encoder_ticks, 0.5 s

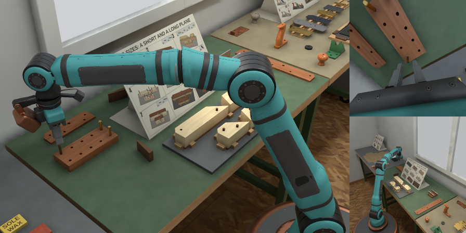R joints -8 23 71 0 86 -33, 883 109 944, 0 0 -100, -65 76 0, 26. Base. Camera 340 978 1730, 17 -79 -60, -98 -20 -1
1962,2312,2856,2047,3023,1677,26,0,0,2048

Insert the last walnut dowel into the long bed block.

1962,2311,2888,2047,2988,1682,26,0,0,2048
